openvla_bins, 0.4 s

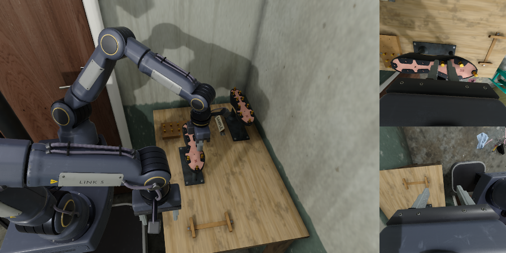R -79 242 659, -1 71 71, -99 10 -12, 70. L 34 68 917, -2 71 71, 16 70 -69, 20. Base. Camera 869, 1 -71 -71

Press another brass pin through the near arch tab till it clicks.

128 128 128 128 128 128 162 123 103 122 128 128 128 47 128 128 128
